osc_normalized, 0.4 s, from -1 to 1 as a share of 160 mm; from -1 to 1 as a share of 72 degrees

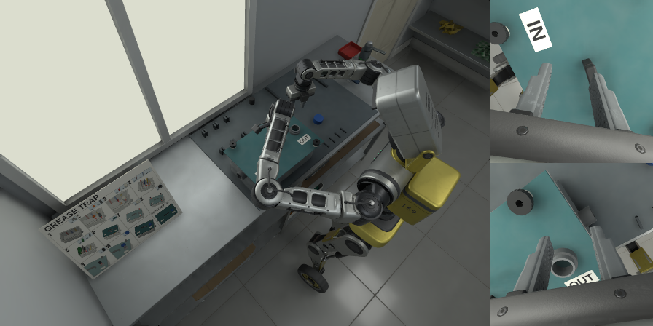R 506 -82 240, 1 0 -100, -45 -90 -1, 42. L 450 176 275, 12 10 -99, 79 -61 3, 42. Base. Camera 90 721 1219, 34 -38 -86, -73 -68 1

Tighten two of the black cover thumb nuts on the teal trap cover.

[-0.166, -0.037, -0.002, -0.003, -0.002, 0.580, 0.24, 0.429, 0.050, -0.156, -0.056, 0.034, 0.532, 0.24, 0.000, 0.000, 0.000]
